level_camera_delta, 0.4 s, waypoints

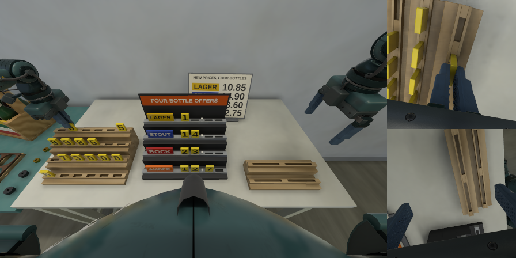R 372 286 278, 1 100 1, 0 1 -100, 110. L -489 385 375, 0 100 0, 0 0 100, 7. Base. Head 0 48. Camera 531, 0 74 67, 100 0 0

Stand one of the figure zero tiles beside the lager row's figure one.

R500500500 L500485500500500500493
